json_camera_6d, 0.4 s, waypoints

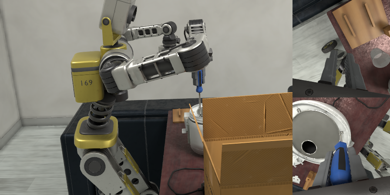R 204 -63 1632, 9 93 34, -81 27 -52, 24. L 122 -134 2088, 6 94 33, 71 19 -67, 15. Base. Camera 817, -7 -94 -33
{"right": {"position": [0.204, -0.063, 1.632], "rotation": [0.578, 0.231, -0.783, -0.811, 0.272, -0.518], "gripper": 0.024}, "left": {"position": [0.122, -0.134, 2.088], "rotation": [0.697, -0.277, 0.661, 0.714, 0.189, -0.674], "gripper": 0.015}, "base": [0.000, 0.000, 0.000]}

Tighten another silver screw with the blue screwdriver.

{"right": {"position": [0.203, -0.059, 1.637], "rotation": [-0.284, 0.333, -0.899, -0.955, -0.015, 0.296], "gripper": 0.000}, "left": {"position": [0.122, -0.134, 2.088], "rotation": [0.697, -0.277, 0.661, 0.714, 0.190, -0.674], "gripper": 0.015}, "base": [0.000, 0.000, 0.000]}
